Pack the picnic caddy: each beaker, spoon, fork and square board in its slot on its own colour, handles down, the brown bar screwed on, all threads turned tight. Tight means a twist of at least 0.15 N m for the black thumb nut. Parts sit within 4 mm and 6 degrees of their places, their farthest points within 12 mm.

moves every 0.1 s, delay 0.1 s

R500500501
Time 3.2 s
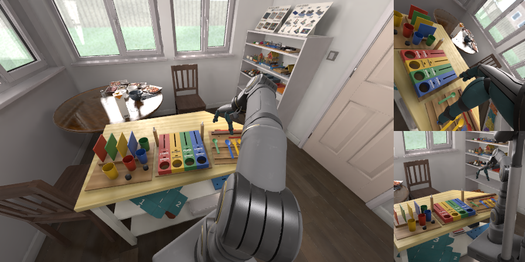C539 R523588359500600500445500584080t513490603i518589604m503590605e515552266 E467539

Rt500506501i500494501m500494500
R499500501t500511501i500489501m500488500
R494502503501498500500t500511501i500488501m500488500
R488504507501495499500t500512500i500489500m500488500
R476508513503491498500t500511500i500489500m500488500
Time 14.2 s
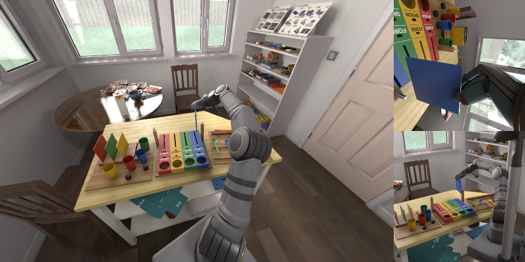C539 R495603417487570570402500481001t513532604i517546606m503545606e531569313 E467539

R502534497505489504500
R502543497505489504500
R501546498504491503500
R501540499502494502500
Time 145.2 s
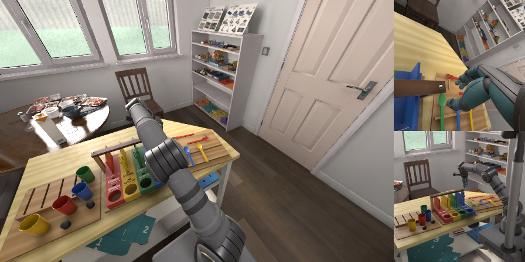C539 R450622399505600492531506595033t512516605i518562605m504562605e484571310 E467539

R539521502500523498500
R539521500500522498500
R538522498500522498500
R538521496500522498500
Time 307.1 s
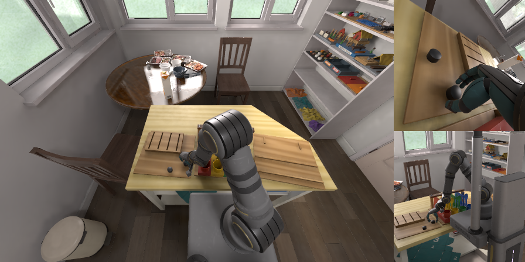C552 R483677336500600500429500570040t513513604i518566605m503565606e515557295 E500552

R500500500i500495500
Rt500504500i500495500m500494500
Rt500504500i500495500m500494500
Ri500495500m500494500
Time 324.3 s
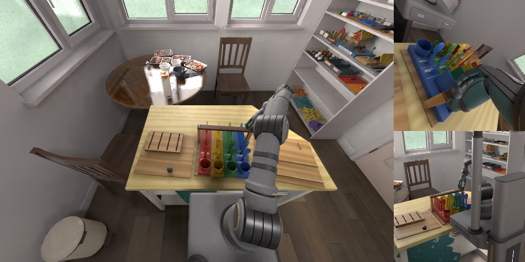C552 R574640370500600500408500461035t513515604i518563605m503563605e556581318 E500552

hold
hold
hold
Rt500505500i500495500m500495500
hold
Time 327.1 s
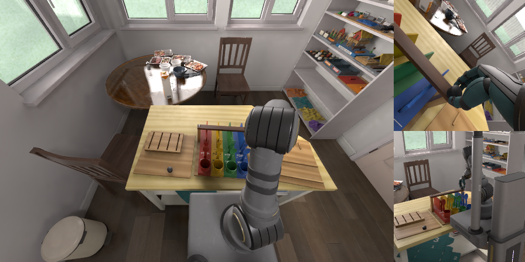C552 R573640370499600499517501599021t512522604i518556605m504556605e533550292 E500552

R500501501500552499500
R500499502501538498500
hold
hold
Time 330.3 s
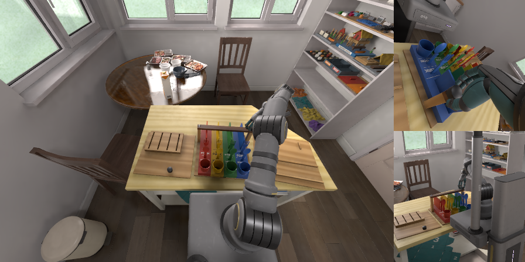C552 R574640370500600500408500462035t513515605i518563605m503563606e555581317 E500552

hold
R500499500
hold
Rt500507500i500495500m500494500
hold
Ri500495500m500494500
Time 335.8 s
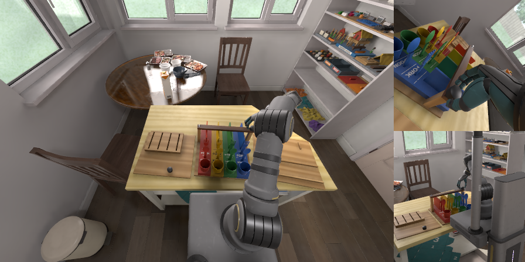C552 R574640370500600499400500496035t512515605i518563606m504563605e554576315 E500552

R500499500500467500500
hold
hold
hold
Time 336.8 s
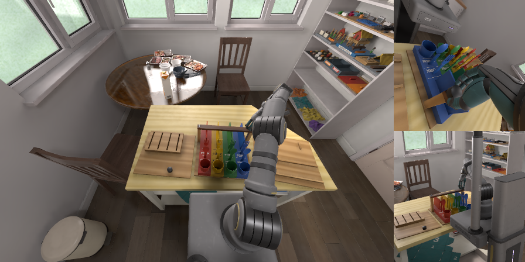C552 R574640370500600499409500459026t512520605i518558606m504559605e556582318 E500552

Rt500500499i500494499m500495500
Ri500499499m500495500
Rt501505499i500497499m500500499
Rt501511498i499494499m500500499
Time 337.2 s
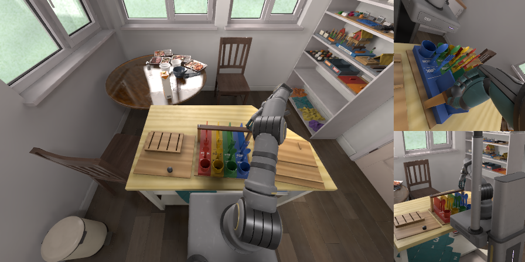C552 R574640370500600499409500459023t512519604i518556605m504555605e555582318 E500552

Rt501515497i499491498m500498499
Rm500497499
R500499500500507500500i500491497m500496499
R500499500500520500500
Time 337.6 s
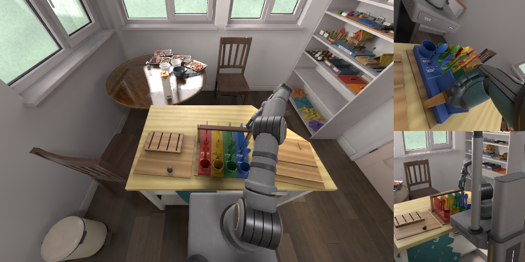C552 R574640370500600499408500460021t512522604i518556606m504555605e555582318 E500552

R500499500500535500500t502514497
R499499500500549500500i499490498
R499499500500557500500
R499499500500561500500t502514496i499490497
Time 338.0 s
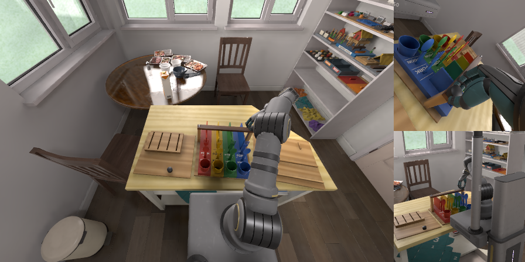C552 R574640370500600499400500500021t512522605i518555606m504555605e554575315 E500552

R499499500500562500500t502515496
R499499500500563500500
R499499501500563500500
R499499501500563500500
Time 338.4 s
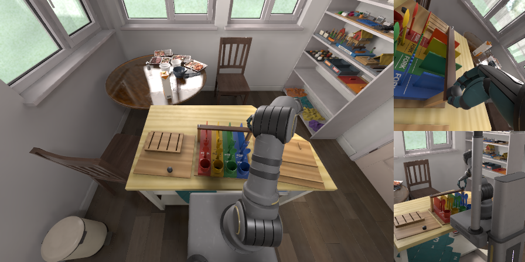C552 R573640370500600499432500573021t512521605i518555605m504555605e544559304 E500552

R500499501500562500500
R500500501500562500500
R500500500500562499500
R500501500500562499500
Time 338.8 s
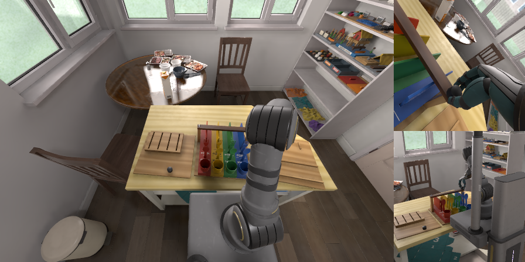C551 R573641370499600499498501600021t512521605i518555605m504555605e535551294 E500552

R500501500500559499500
R500500501500552499500
R500499502501538498500
R499498502501522498500
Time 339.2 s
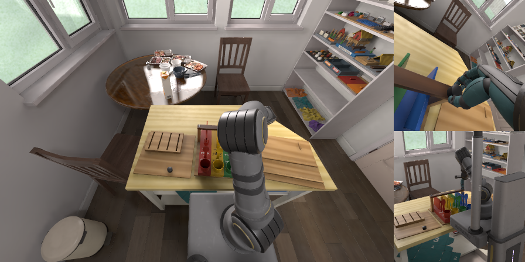C551 R574641370498600500557501582020t512522604i518556605m503555605e517556295 E500552

hold
R500499502
hold
hold
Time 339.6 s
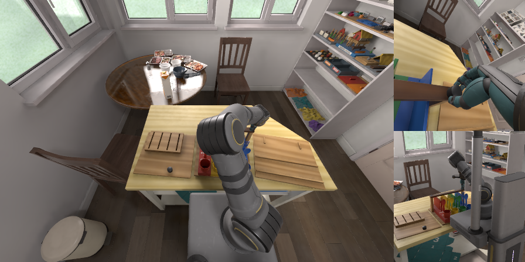C552 R574641370500600501564500577021t512522605i518556605m503555605e512559296 E500552

R500499501499498500500t501507498i500495499m500498499
R500499501499497500500t500501500i500501500m500501500e500500501
R500499501499496500500t500499500e503498500
R500499501500494500500t500499500i500502500m500502500e506496499
R500500501500492500500t500498500i500502500m500502500
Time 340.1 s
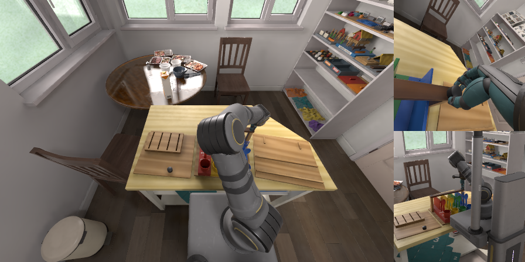C552 R573641370499600500562500578023t512521605i518557606m503556605e512559296 E500552

R501500500500488500500t500498500i500503500m500503500
R501501500499478500500t501495500i500505500m500506500
R500501500499466500500m500505500
R501499500500451500500t501497500
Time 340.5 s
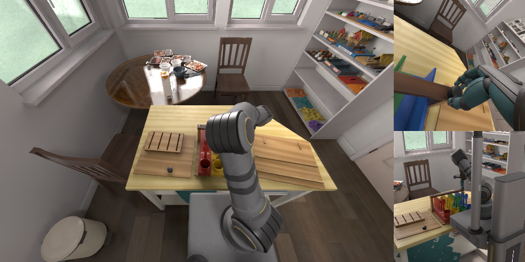C552 R573641370500600499547501588031t512517605i518561606m503561605e523553294 E500552

R500497500501440501500
R501497501502433501500
R500498501501431501500
R501500500501430500500
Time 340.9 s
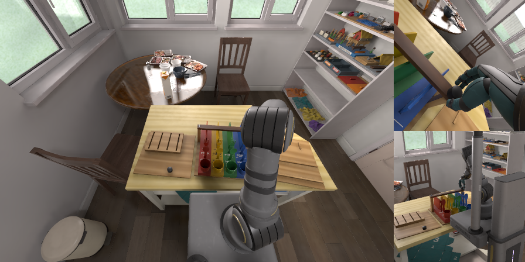C551 R573640370500600499481501598035t512515605i518563606m503563605e538553298 E500552

R500500498500430501500
R501501498500430501500
R501501498499430501500
R501501498499431500500
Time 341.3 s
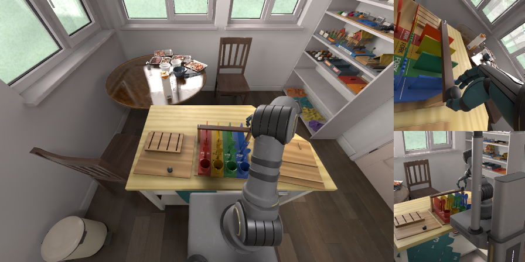C552 R573640370500600500416500553035t512515605i518563606m503563605e548564309 E500552

R501501498499432500500
R501500499499439501500
R501500499500449501500
R500499500500467501500
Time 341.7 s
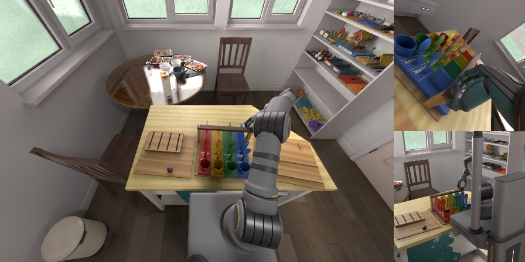C552 R574641370501600500401501488035t512515605i518563606m503563605e554576315 E500552

hold
R500499500
hold
hold
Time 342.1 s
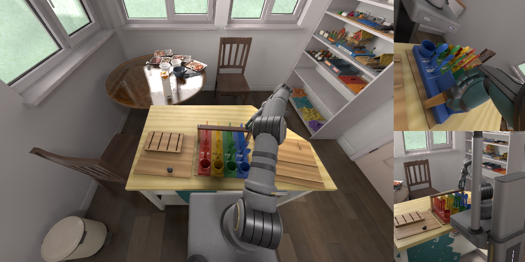C552 R574641370500600500409500460035t512515605i518563606m503563605e556582318 E500552

Rt500504500i500496500m500497500
Rt500507500i500494500m500495500
Ri500494500m500495500
Rt500505500i500496500m500495500
Rt500503499i499497499m500499500
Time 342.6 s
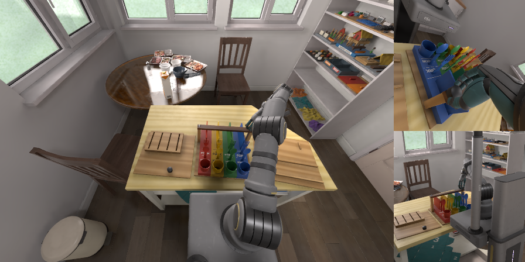C552 R574640370500600500408500460025t513520605i518558606m503559605e555582318 E500552

Rt500504499
R500500500500502500500t500506499i500496499m500499500
R500500500500514500500
R499499500500529500500
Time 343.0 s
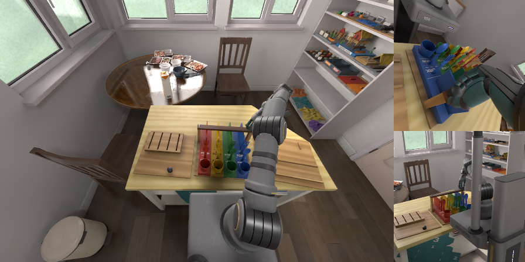C552 R574641370500600500407500463023t512521605i518557605m503557605e555581318 E500552

R499499500500546500500m500499499
R499499500500558500500
R499500501500564500500
R499499501500567500500
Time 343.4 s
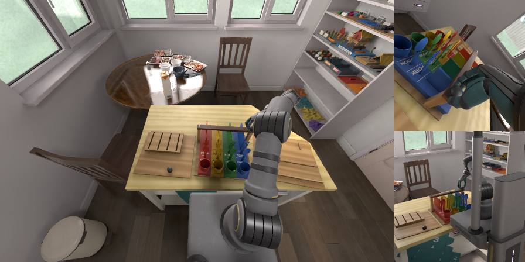C552 R573641370500600500403500522023t512521605i518557605m503557605e551569312 E500552

R499499501500568500500
R499500500500568500500
R499500500500568500500t502506498
R500500500500566500500
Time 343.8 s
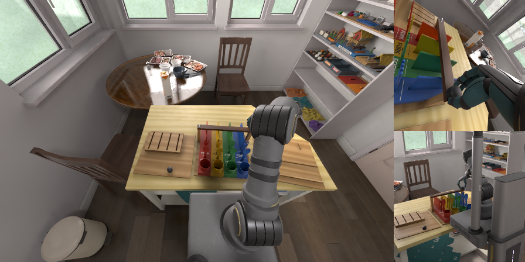C552 R573641370500600500448500585023t511520605i518556605m503557605e541556301 E500552

R500500500500560500500
R500499500500550500500t503506499
R499499501500532499500
R499499501500516499500i499496499
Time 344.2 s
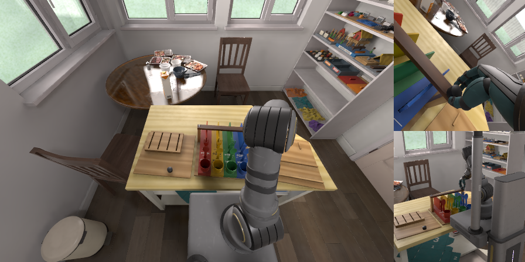C552 R574641370499600500507500600023t512521604i518557605m503557605e534551293 E500552

hold
hold
hold
R500499501500508500500t502507499i500495499m500499500
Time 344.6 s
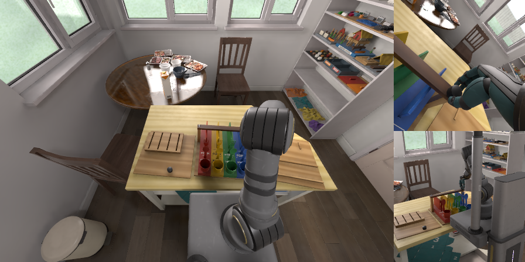C552 R573641370499600500512500599023t512521604i518557605m503557605e533550293 E500552

R500500501500518500500t503511497i500492498m500497499
R500500501499530500500t503515496i500490497m500496499
R500500501499536500500
R500500501500536499500
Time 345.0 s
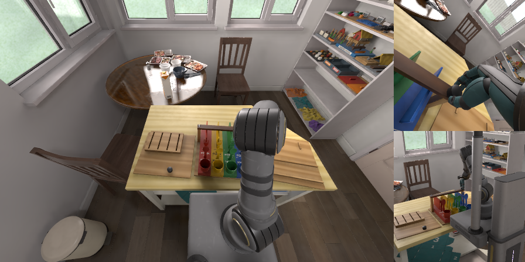C551 R574641370499600499538501592021t512522604i518556605m503556604e526552293 E500552

R500499501501531499500
R500498501501521499500
hold
R500499502
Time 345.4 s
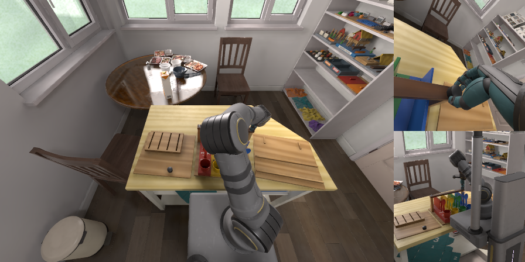C552 R574641370499600501563500578021t512522604i518556605m503556604e513559296 E500552

hold
R500499501
hold
R500499501499499500500t502507499i499495499m500499500
R500499501499498500500t500499500i500499500m500499500
R500499501500497500500i500501500m500501500
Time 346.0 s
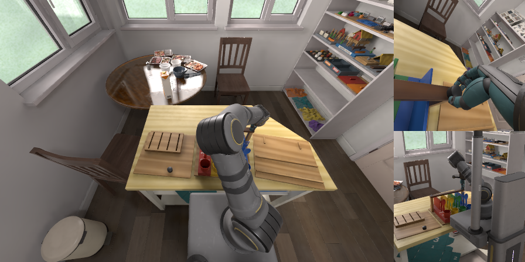C552 R574641370499600500563500577022t512522604i518556605m503556605e512559296 E500552

R500499501500495500500t500499500i500502500m500502500
R500500500500493500500t500499500i500502500m500503500
R500500500500491500500t500498500i500503500m500503500
R501501500499484500500t501495500i500504500m500505500
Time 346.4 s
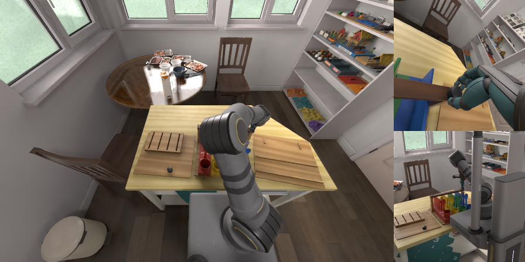C552 R573641370499600500560500580025t511520604i518558605m503558605e514558296 E500552

R501500500499473500500t501496500
R501500500499458500500
R500498500501445501500t501499500i500501500
R500497501501436500500i500501500
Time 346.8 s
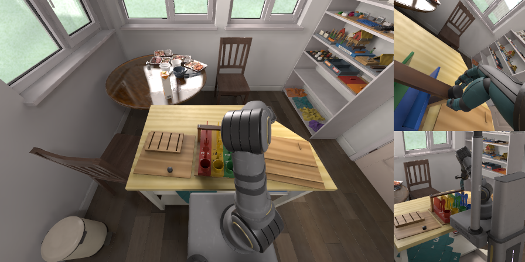C552 R573641370499600499536502593033t512516604i518562605m503562605e527552293 E500552

R500497501502432501500
R500498500501430501500
R501500499500430501500
R501501498500430501500
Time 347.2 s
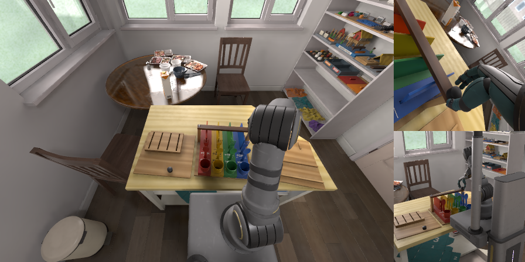C551 R573640371500600500453500588034t513516604i518563605m503563605e543556301 E500552

R501502498499430501500
R501501498499430501500
R501501498499431501500
R501500498500435501500
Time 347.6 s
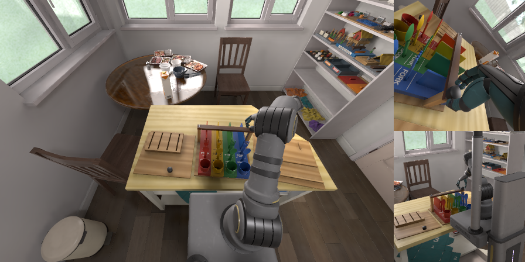C552 R573640370501600500406501535034t513516604i518563605m503563605e550566310 E500552

R501500499500443501500
R501499500500458500500
R500500500500476500500
R500499500500490500500
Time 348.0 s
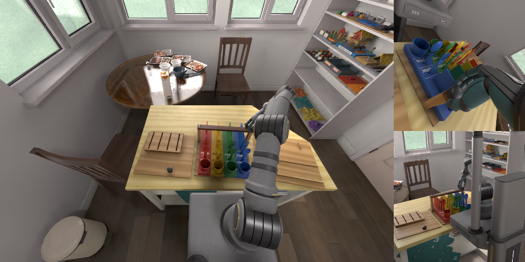C552 R574641370500600500407500464034t513516604i518563605m503563605e556581318 E500552

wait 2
R500500500
Rt500503500i500497500m501498500
Rt500505500i500495500m501496500
Rt500505500m500496500
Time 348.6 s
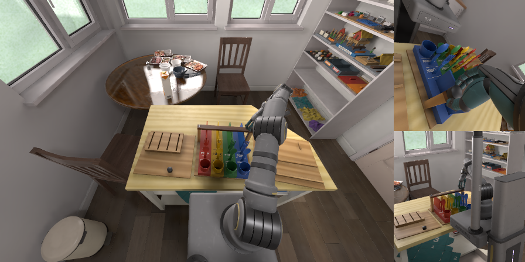C552 R574641370500600500409500459030t513518604i518561605m504561605e556582318 E500552

Rt500505500i500495500m500496500
Rt500501500i500499500m500501500
Rt500503499i500498499m500501500
R500499500500502500500m500501500
R500499500500514500500t500505499i500497499m500498500
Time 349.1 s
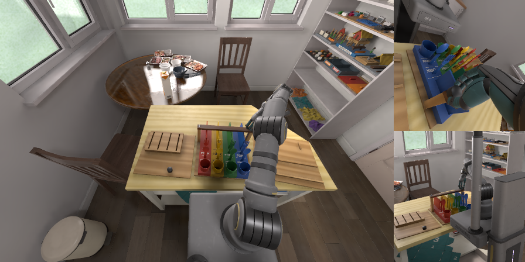C552 R574641370500600500409500460025t513520604i518557605m504560605e556582318 E500552

R499499500500529500500
R499499500500546500500
R499499500500558500500
R499499501500565500500i499498500
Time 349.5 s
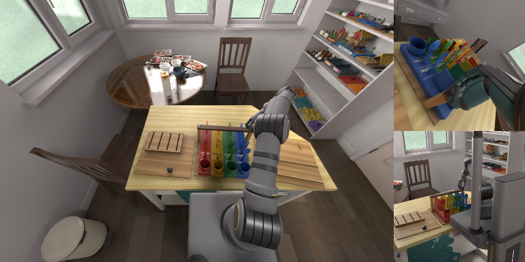C552 R573641370500600500400500494024t513521604i518557605m504558605e553572314 E500552

R499499501500567500500
R499499501500568500500
R500500501500568500500
R500500501500568500500
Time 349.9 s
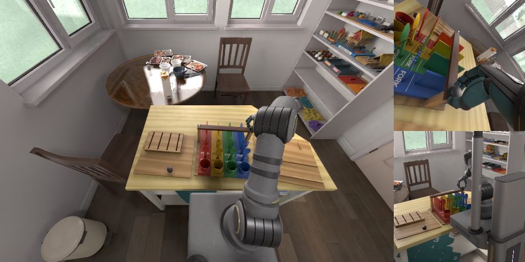C551 R573641370500600499419500558024t513520604i518556605m504557605e547562307 E500552

R500500501500566500500
R500499500500560500500
R500499500500550499500
R501499501500532499500t501505499
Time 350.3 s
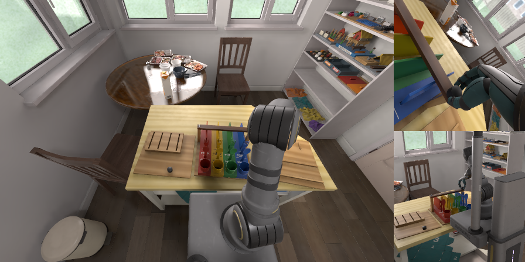C551 R573641370499600500490500600024t512521604i517556605m504557605e536551294 E500552

R501499501500516499500i500497500m500499500
hold
hold
Ri500497499
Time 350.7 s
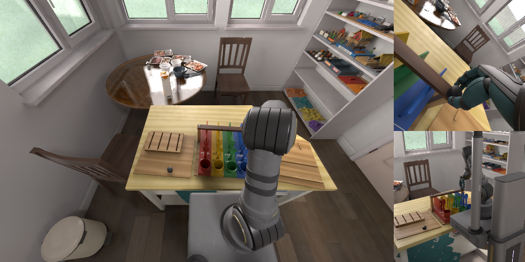C552 R573641370499600500511500599023t512521604i518557606m504557605e534550293 E500552

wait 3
R501500501
hold
hold
R501499501500509500500t501507499
R501500501500519500500t501511497i500494498m500498499
R501500500500530500500t501514497i500492498m500497499
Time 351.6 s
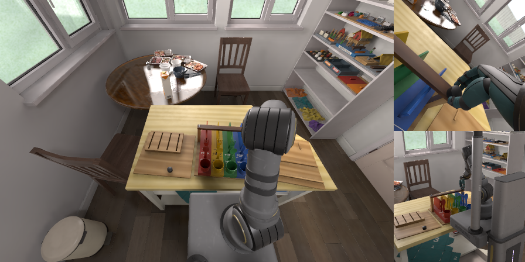C552 R574641370500600500513500599023t513520604i518556605m504557605e534550293 E500552

R501501500500536500500
R501500501500536500500i499492498m500497499
R501499501500532499500t501513497
R501499501500521499500
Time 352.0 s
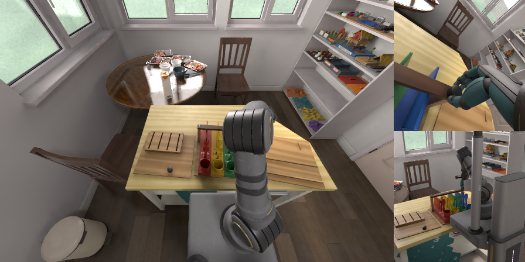C551 R574641370499600500552501585021t513522604i518556605m503556605e518556295 E500552

R501499501
hold
hold
hold
